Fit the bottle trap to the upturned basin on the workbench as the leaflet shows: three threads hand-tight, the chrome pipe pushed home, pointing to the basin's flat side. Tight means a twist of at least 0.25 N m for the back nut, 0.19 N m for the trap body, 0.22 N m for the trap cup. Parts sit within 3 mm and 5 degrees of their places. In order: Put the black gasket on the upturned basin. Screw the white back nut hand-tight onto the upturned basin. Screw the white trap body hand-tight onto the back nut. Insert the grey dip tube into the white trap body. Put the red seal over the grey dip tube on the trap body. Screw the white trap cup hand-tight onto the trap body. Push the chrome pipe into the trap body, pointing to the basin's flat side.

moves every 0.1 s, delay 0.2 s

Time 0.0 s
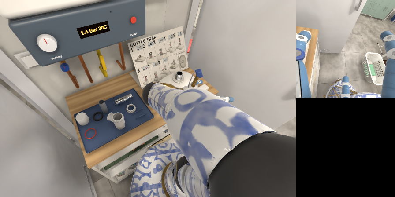C553 R559606326585546527521517404142t500418647i571541647m429541647e525530247

hold
B500498505
B499494519
B499488536
B499483551
B499480561
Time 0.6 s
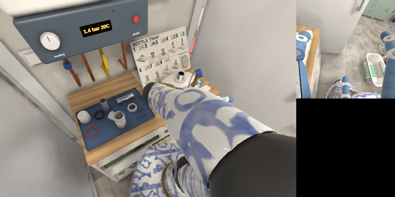C553 R559606326585546527521517404142t500418647i571541647m429541647e525530247

B499479565
B499479563
B499481555
B500486542
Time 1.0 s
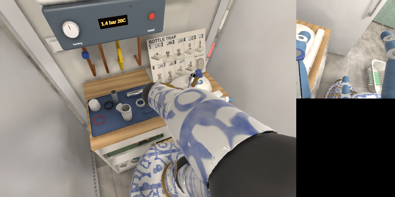C553 R559606326585546527521517404142t500418647i571541647m429541647e524530247

B500492525
hold
hold
hold
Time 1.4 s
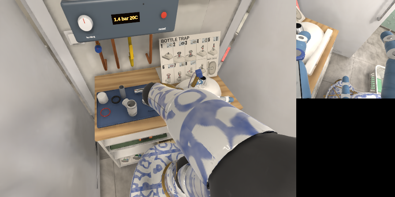C553 R559606326585546527521517404142t500418647i571541647m429541647e525530247

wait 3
R500500501
R500499506500497500500
R499498515501492499500
R497497526501487499500e505499502
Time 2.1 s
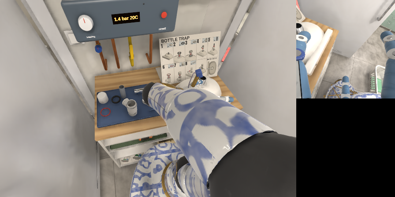C553 R559606326585546527521517404142t500418647i571541647m429541647e525530247

R494496536501481498500e507499504
R489495545500475497500e508498504
R482495550499469496500e509498504
R474496552497465495500e510499504
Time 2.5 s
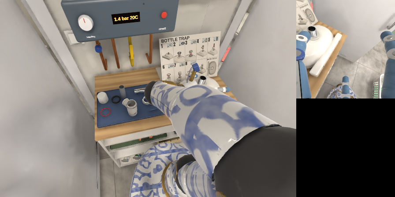C553 R557605337580544542538517409142t500418647i571541647m429541647e527529248

R466500550495460493500e510499505
R457505544493457492500e510499506
R449511535490455491500e509499507
R442518523488454490500e508499508
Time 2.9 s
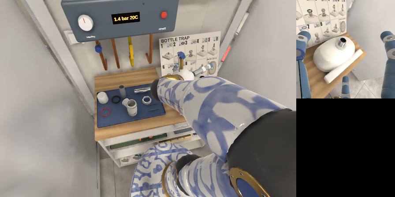C553 R546603360554542573578509438142t500418647i571541647m429541647e531529252

R438524509486454489500e507499509
R438528494484456490500
R440529482483458490500
R444528473483462489500
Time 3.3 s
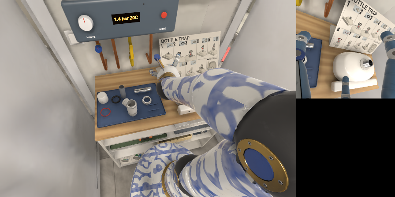C553 R521611371508552585599489498142t500418647i571541647m429541647e534528257

R452524468484467489500
R460520466485472488500e501500505
R468515468487476488500
R478511473490482488500
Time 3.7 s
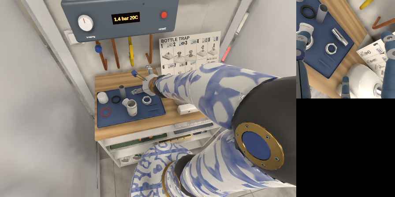C553 R497624360476571566583480553142t500418647i571541647m429541647e534528260

R484507479493487490500
R490505486495491492500
R495503492497494495500e502500504
R498501496
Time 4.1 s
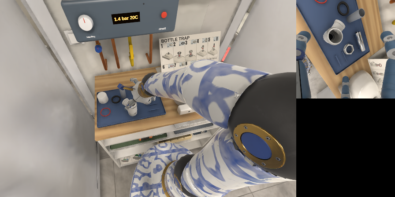C553 R487630348474584547561477576142t500418647i571541647m429541647e534528261

hold
R500500500
hold
Rt500501500i499499500m501500500
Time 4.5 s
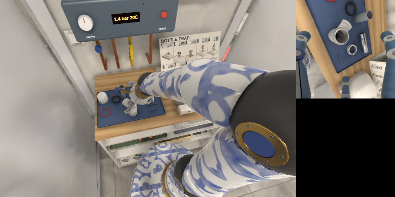C553 R486630346475587543556476580142t500418647i571541647m429541647e534528262

R499493501500495497500t500507500i494497500m506497500
R497484503500489494500t500512500i490494500m510494500
R492482508502481490500t500511500i490494500m510494500
R486485515504473487500t500509500i491495500m509495500
R480493519506468485500t500506500i491495500m509495500
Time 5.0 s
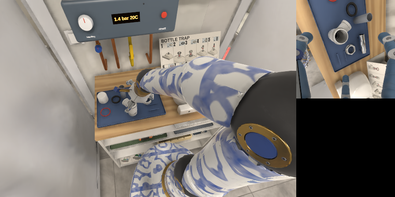C553 R485627346475588542548474584135t500425647i565538647m435538647e535528262

R476500520508467486500t500505500i491495500m509495500
R474507521510466487500t500505500i491495500m509494500
R473512521511465487500t500507500i491494500m509494500
R472517521511465487500t500508500i491494500m509494500
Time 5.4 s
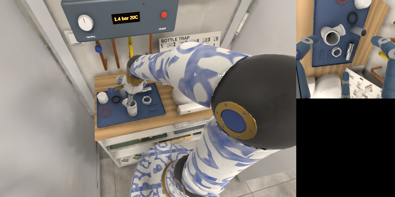C553 R477624353476589538501461592111t500435647i554531647m446531647e530528269

R470521522511465487500t500508500i490494500m510495500
R470525524509465486500t500508500i490495500m510495500
R470528524506466485500t500508500i496498500m504498500
R471533524501467483500t500508500i496498500m504497500
